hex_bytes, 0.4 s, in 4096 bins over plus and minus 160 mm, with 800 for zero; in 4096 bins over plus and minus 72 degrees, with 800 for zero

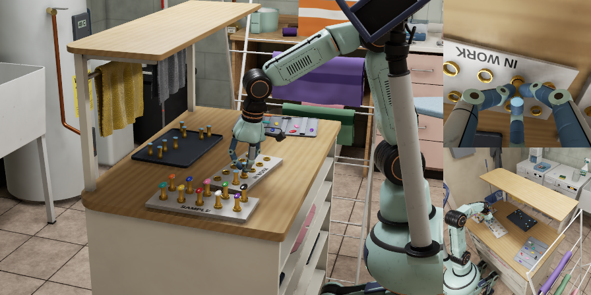R 69 702 1672, -12 99 6, -71 -4 -70, 6, tips 0 -11 145, 10 6 145, -9 5 144. Base. Camera 1600, 0 36 93, 100 0 0

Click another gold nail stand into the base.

80E7FA87F800800800E89800800800800800800800800800800800800
